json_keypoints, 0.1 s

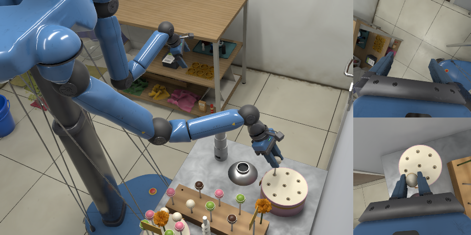R 712 -164 174, 47 -26 -84, -47 -88 1, 29. L 323 499 163, 30 23 -93, -8 -96 -27, 94. Base. Camera 537 -994 1290, -14 68 -72, 99 9 -11
{"right": {"points": [655.5, -132.7, 274.8, 723.5, -141.9, 173.4, 700.3, -185.1, 173.6]}, "left": {"points": [286.3, 471.7, 273.6, 317.7, 444.5, 147.5, 327.3, 554.0, 177.7]}, "base": [0.0, 0.0, 0.000]}

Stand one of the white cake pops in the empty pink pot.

{"right": {"points": [655.6, -132.8, 269.0, 723.4, -142.5, 167.7, 701.0, -184.4, 167.8]}, "left": {"points": [286.2, 471.9, 273.6, 317.7, 444.7, 147.4, 327.2, 554.2, 177.6]}, "base": [0.1, -0.1, 0.000]}
